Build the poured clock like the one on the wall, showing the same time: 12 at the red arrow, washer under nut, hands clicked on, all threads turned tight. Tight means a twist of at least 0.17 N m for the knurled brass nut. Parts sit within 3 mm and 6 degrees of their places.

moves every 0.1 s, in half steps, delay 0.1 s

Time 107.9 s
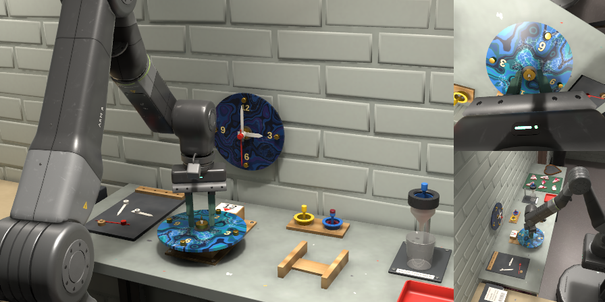C519 R480647556500600500401500487032e448518506

R502498500502400500500
R502498498500400500500
R500498498500398500500
R500498498500398500500
R500498498500400500500
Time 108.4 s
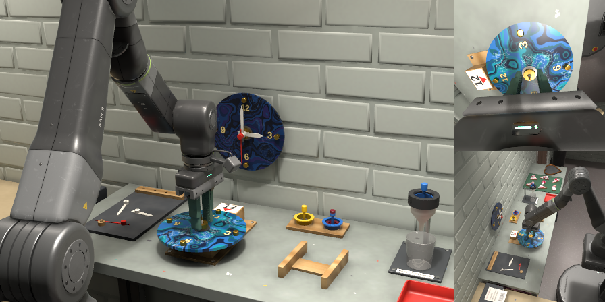C519 R480647556500600500455500411032e448518506

R500500500500400500500
R500500500500398500500
R500498500502398500500
R498498498502400500500
R498498498500400500500
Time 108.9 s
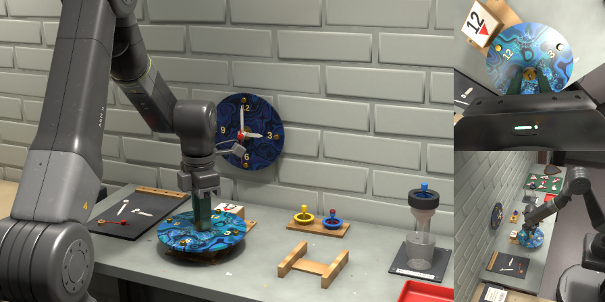C519 R480647556500600500548500412032e448518506

R500498498500406500500
R500500498500442500500
R500500498500480500500
hold
hold
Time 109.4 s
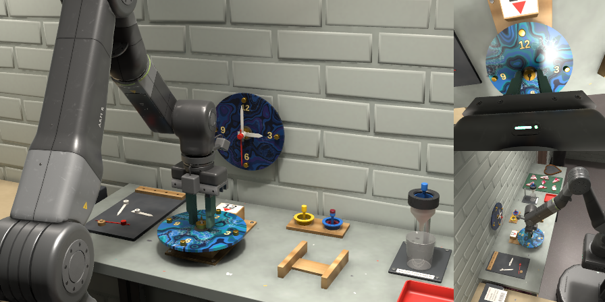C519 R480647556500600500587500451032e448518506

R500498498500502500489
hold
hold
hold
R500498498502506500495
R500500498502542500500
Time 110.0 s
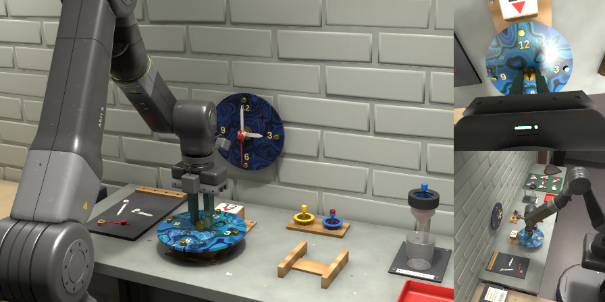C519 R480647556500600500587500450024e448518506

R500502498500582500500
R500502498500598500500
R500502498500602500500
R500502498500602500500
R500502498500602500500
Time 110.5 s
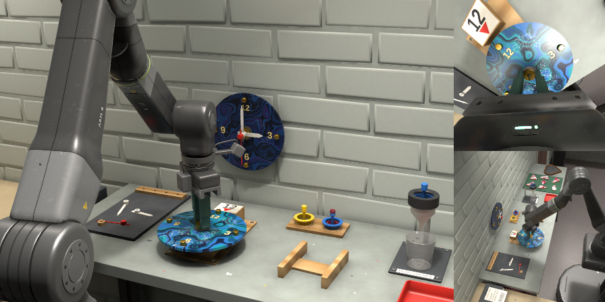C519 R480647556500600500533500406024e448518506

R500502498500602500500
R500502498500600500500
R500502498500600500500
R498502498500602500500
R498502498500602500500
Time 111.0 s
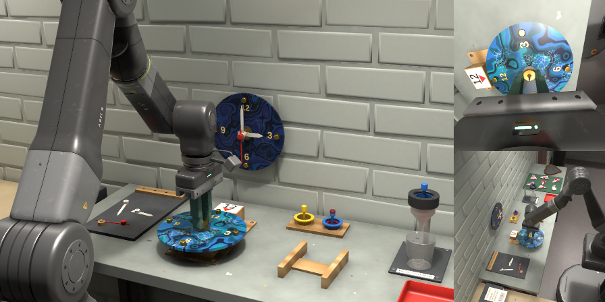C519 R480647556500600500441500419024e448518506

R498502498500602500500
R498502498500602500500
R498502498502602500500
R498502498502602500500
R498502498500602502500
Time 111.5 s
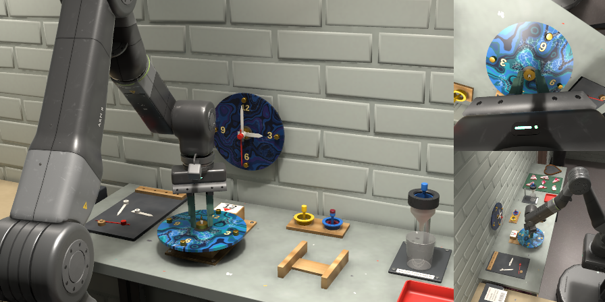C519 R480647556500600500400500494024e447518506

R498502498500600502500
R498502498500600500500
R500500498500602500500
R500500498500602500500
R500502500500602500500
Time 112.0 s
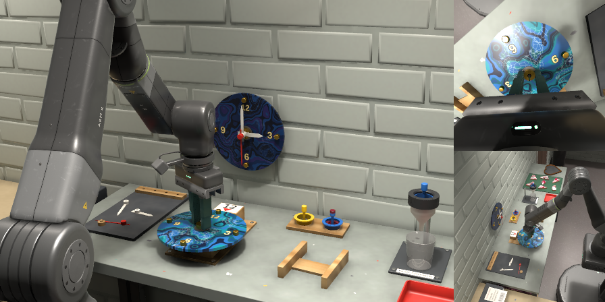C519 R479648556500600500447500585024e447518506

R498502500500602500500
R498500500500602500500
R500500500502600500500
R500500500502600500500
R500500500500602500500
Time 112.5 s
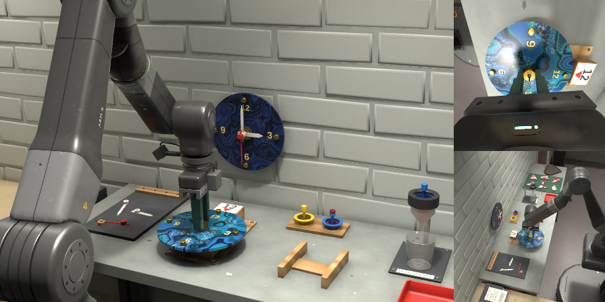C519 R479648556500600500540500592024e447518506

R500500500500602500500
R500500498502600500500
R500500498502600500500
R500500498500594500500
R500500498500558500500
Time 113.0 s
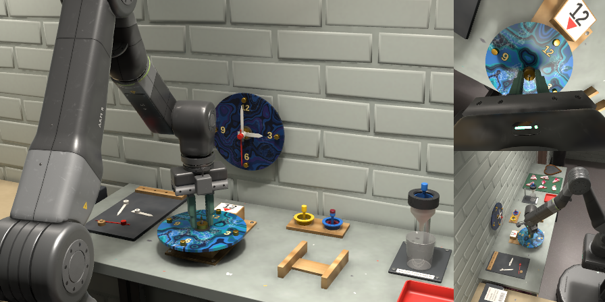C519 R480648556500600500598500519024e448518506

R500500498500520500500
hold
hold
R500500498500500500510
R500500498500500500508
hold
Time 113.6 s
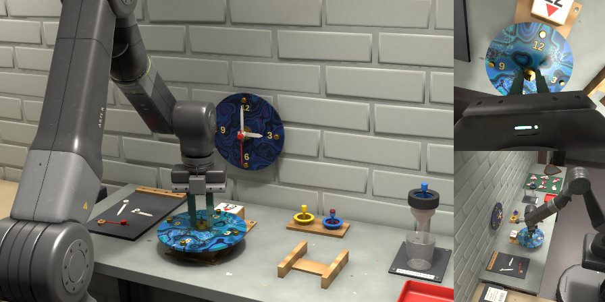C519 R480648556500600500600500492024e448518506

hold
R500498498500492500500
R500498498500456500500
R498496498500420500500
R498496498500402500500
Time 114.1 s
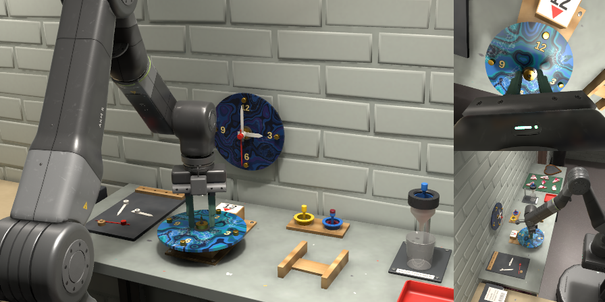C519 R480648556500600500600500507032e448518506

R500498498502398500500
R500500498500398500500
R500500498500400500500
R498498498500400500500
R499498496500398500500
